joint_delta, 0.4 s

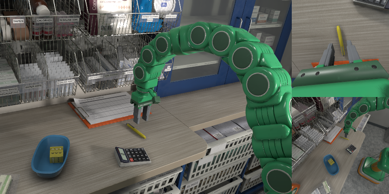R joints -14 11 5 20 -9 22 5, 672 92 78, 0 1 -100, -11 99 1, 36. Camera -188 737 715, 71 -54 -45, -56 -82 12

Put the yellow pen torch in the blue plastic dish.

R506510499511499475502489
